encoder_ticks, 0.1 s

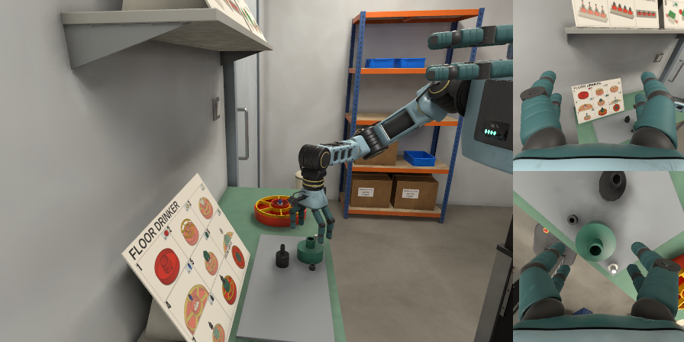R joints 29 42 -39 98 50 -95 97, 463 -257 97, 0 0 -100, 44 -90 0, 89, tips 19 -53 131, 19 53 131, -19 53 131, -19 -53 131. L joints 46 83 -21 138 -105 28 -60, 477 152 567, 76 -65 -7, -65 -76 1, 112, tips 19 66 131, 19 -66 131, -19 -66 131, -19 66 131. Torso joints 845. Base. Camera 814 531 560, -22 -92 -31, -97 24 -1
2379,2528,1608,3160,2614,963,3156,89,19,-53,131,19,53,131,-19,53,131,-19,-53,131,2568,2996,1808,3614,851,2362,1361,112,19,66,131,19,-66,131,-19,-66,131,-19,66,131,845,0,0,2048

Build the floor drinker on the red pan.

2382,2518,1601,3158,2611,959,3158,90,19,-53,131,19,53,131,-19,53,131,-19,-53,131,2568,2996,1808,3615,851,2361,1361,112,19,66,131,19,-66,131,-19,-66,131,-19,66,131,845,0,0,2048
